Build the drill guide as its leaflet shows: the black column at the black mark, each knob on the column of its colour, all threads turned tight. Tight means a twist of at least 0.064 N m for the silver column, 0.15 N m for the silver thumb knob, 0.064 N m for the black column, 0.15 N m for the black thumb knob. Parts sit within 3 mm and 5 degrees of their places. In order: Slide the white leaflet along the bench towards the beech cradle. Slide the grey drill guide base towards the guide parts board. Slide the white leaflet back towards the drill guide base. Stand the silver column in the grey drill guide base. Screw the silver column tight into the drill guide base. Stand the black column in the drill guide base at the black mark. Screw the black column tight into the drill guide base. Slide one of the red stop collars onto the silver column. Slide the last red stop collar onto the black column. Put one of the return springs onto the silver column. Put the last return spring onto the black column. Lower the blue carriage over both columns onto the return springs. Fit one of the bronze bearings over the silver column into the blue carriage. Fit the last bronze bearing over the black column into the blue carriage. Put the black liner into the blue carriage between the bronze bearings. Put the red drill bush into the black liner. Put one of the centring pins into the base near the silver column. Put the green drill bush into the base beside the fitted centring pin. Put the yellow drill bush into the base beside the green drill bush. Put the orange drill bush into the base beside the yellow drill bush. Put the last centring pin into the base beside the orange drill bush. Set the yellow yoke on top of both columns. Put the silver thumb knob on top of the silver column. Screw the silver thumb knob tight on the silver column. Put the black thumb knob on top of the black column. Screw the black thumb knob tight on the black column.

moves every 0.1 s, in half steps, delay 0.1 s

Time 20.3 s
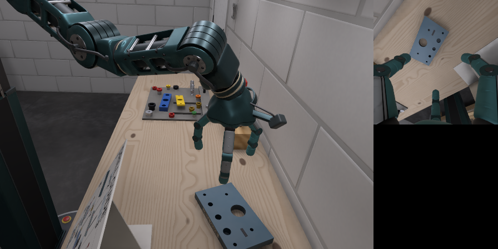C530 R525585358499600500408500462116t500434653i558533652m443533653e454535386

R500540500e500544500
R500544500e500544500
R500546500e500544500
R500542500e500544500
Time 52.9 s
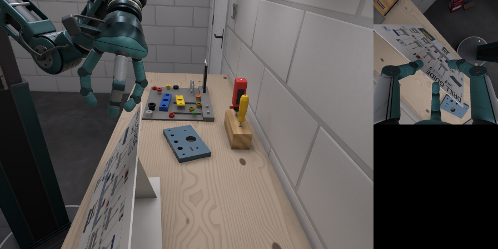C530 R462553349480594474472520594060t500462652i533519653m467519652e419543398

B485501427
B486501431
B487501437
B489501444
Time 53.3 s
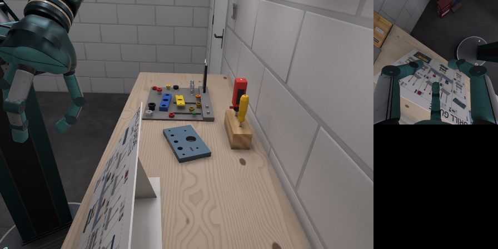C530 R437553331475594479492520598060t500462652i533519653m467519652e405543388

R502500500 B490501450
B491501457
B492501464
R502500502 B494501472
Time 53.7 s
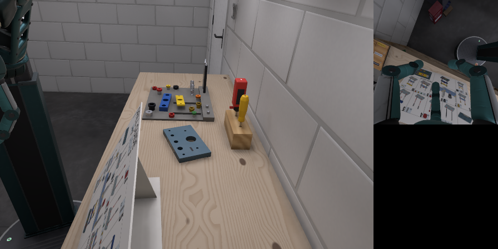C530 R418553322472594482507520598060t500462652i533519653m467519652e396543384

B496501480
B498501488
R504502500 B498501496
B494501506
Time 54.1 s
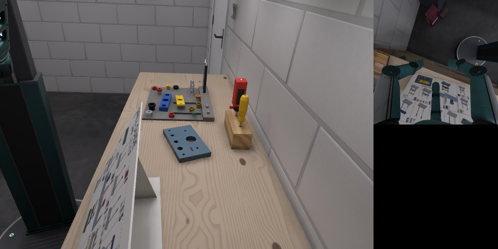C530 R411553320472594484512520597060t500462652i533519653m467519652e393543383

R500500500 B484500518
R498496504 B473500530
R499494512 B463499541
B454498552
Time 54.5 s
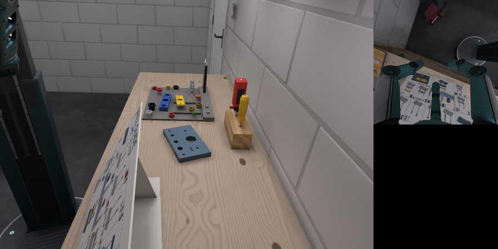C530 R414554328472595483508520598060t500462652i533519653m467519652e393543391

R499494510500498500500 B446497560
B440497565
R498498502 B436496569
B434495572
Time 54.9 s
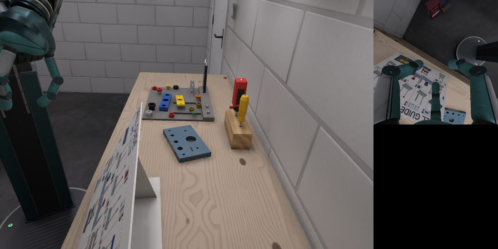C530 R424553364475594479491520598060t500462652i533519653m467519652e393542421

B433495572
B434495569
B436495567
B442496561
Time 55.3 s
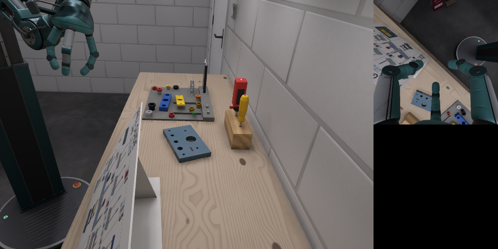C530 R427553416481594473468520593060t500462652i533519653m467519652e382543468

B448497553
B456497545
R503504492 B464498536
B474498524
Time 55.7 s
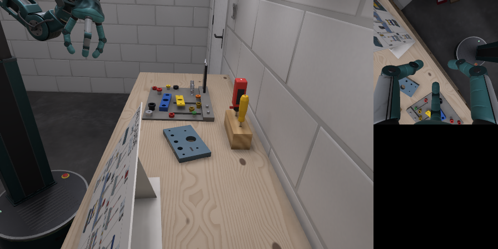C530 R423552447485594471455520587060t500462652i533519653m467519652e373543488

R503504492 B485499513
B497499506
R505504491 B509499509
B520499522
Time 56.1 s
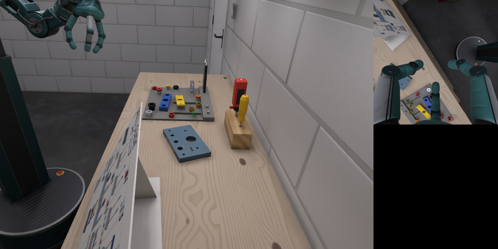C530 R420552457487594470451520585060t500462652i533519653m467519652e369543496

R508504496 B531500539
B541501553
R507502504 B550502562
R507502504 B556503568
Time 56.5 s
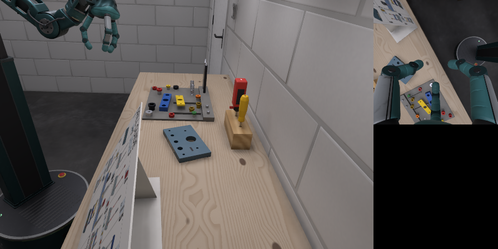C530 R435552462490595469443520580060t500462652i533519653m467519652e380543497

B562504576
B565505579
B566505579
B566505577
